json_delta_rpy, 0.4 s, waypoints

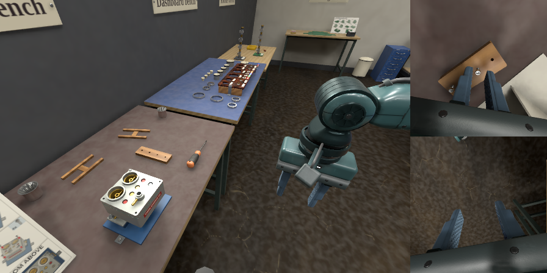R 351 -190 264, 0 1 -100, 43 90 1, 50. L 357 643 55, 0 0 -100, 8 -100 0, 20. Base. Head 0 37. Camera 116 0 591, 80 0 -60, 0 -100 0

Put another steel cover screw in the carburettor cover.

{"left": {"position": {"x": -0.5, "y": -0.3, "z": -15.3}}}
